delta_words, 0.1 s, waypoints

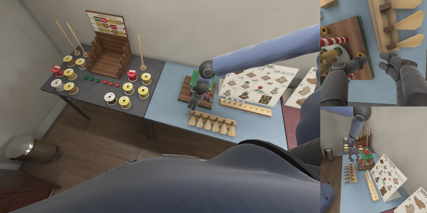R 244 842 489, 7 98 16, -56 17 -81, 29, tips 0 -26 177, 15 25 178, -15 25 178. Base. Camera 930, 0 88 48, 100 0 0

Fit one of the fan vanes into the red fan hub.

R down 5 near 25 tipnear 5 ccw 45 tipright 7 open 1t500500500i500500500m500500500 B500500500
